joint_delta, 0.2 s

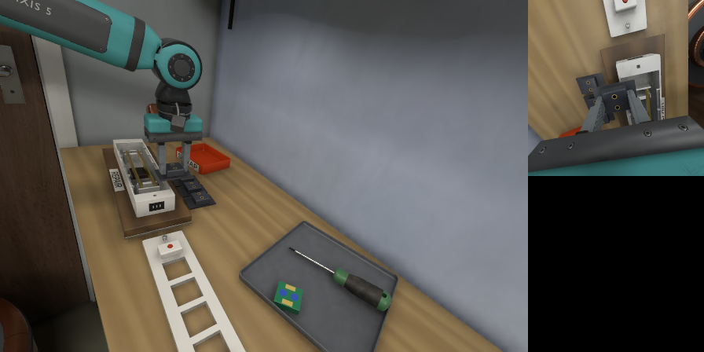R joints -9 -1 105 0 75 -93, 635 94 114, 0 0 -100, -98 -21 0, 39. Camera 584 -435 389, 43 78 -45, 90 -39 19

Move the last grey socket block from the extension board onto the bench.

R535548458497492466494
